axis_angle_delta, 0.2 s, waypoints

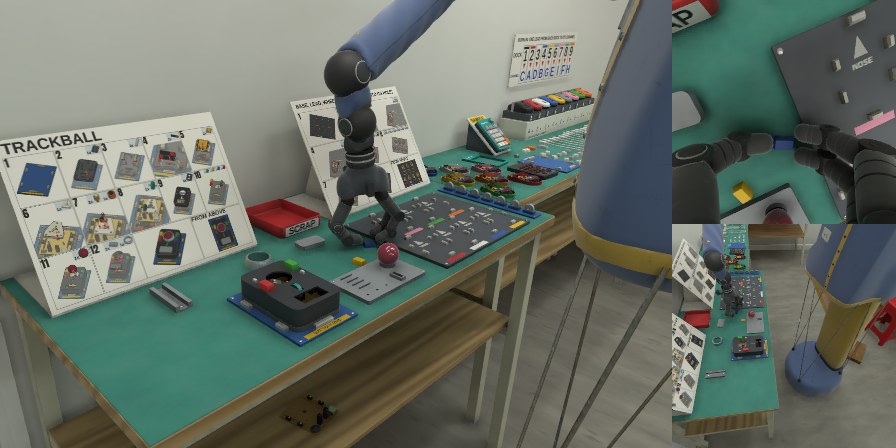R 570 -272 1, -10 -10 -99, -70 -70 14, 25, tips 0 -24 159, 15 22 160, -15 23 160. Camera 165 733 483, 40 -83 -38, -90 -44 3

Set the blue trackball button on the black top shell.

position: 0.0 0.0 0.7; gripper: 2.4; thumb: 0.0 0.1 0.0; index: 0.0 0.0 0.0; middle: 0.0 0.0 0.1
